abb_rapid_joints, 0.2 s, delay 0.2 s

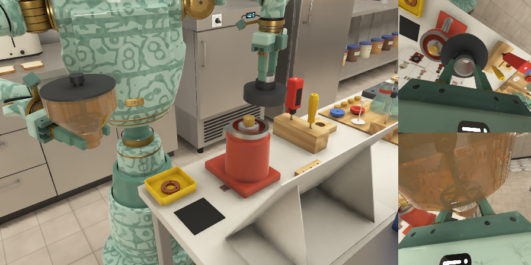R joints 89 56 -112 120 133 28 112, 517 -104 1080, 69 70 -18, 71 -71 1, 52. L joints 5 112 -5 133 128 -84 98, 310 375 1083, 0 -1 -100, -56 83 -1, 44. Torso joints 383. Base. Camera 1086 -38 1374, -85 22 -49, 27 96 -3
T_ROB_R: MoveAbsJ [88.6,55.8,-111.8,119.7,132.5,28.3,111.7], vmax, fine, tool0;
T_ROB_R: g_MoveTo 51.6;
T_ROB_L: MoveAbsJ [4.9,112.2,-5.4,133.3,127.6,-84.0,98.1], vmax, fine, tool0;
T_ROB_L: g_MoveTo 44.3;
Set_torso [383.2];
Set_base [0.0,0.0,0.0];

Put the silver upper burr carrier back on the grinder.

T_ROB_R: MoveAbsJ [88.5,55.9,-111.6,119.9,132.3,28.3,111.7], vmax, fine, tool0;
T_ROB_R: g_MoveTo 41.4;
T_ROB_L: MoveAbsJ [-21.0,131.6,15.7,127.1,131.3,-65.1,140.2], vmax, fine, tool0;
T_ROB_L: g_MoveTo 34.0;
